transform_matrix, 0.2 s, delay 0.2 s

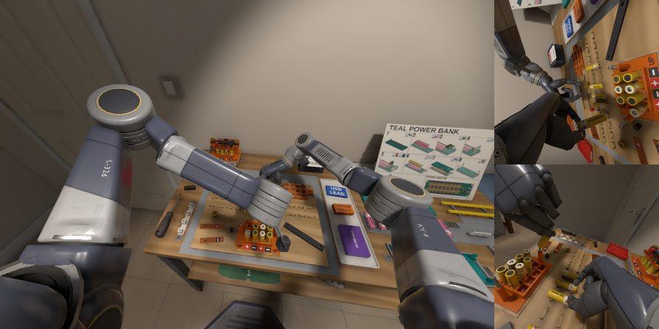R 522 -18 925, -43 8 -90, -1 100 9, 10, tips 14 29 124, 15 65 125, 6 43 74, -10 40 66, -21 39 60. L 422 44 1011, 28 63 -72, -74 63 26, 5, tips 15 -33 125, 15 -60 126, 6 -45 62, -10 -43 56, -22 -41 51. Base. Camera 117 9 1457, 71 9 -69, 13 -99 0
right matrix: -0.905 -0.007 -0.425 0.522 -0.044 0.996 0.078 -0.018 0.423 0.090 -0.902 0.925; gripper: 0.010; thumb: 0.014 0.029 0.124; index: 0.015 0.065 0.125; middle: 0.006 0.043 0.074; ring: -0.010 0.040 0.066; little: -0.021 0.039 0.060
left matrix: -0.614 -0.736 0.285 0.422 -0.456 0.625 0.633 0.044 -0.644 0.259 -0.720 1.011; gripper: 0.005; thumb: 0.015 -0.033 0.125; index: 0.015 -0.060 0.126; middle: 0.006 -0.045 0.062; ring: -0.010 -0.043 0.056; little: -0.022 -0.041 0.051
base: 0.000 0.000 0.000

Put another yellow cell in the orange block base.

right matrix: -0.906 -0.004 -0.423 0.522 -0.039 0.996 0.075 -0.018 0.421 0.085 -0.903 0.925; thumb: 0.014 0.028 0.124; index: 0.015 0.064 0.125
left matrix: -0.572 -0.769 0.286 0.403 -0.444 0.584 0.680 0.038 -0.689 0.262 -0.676 0.973; gripper: 0.000; thumb: 0.017 -0.051 0.119; index: 0.019 -0.043 0.119; ring: -0.010 -0.044 0.056; little: -0.021 -0.041 0.051
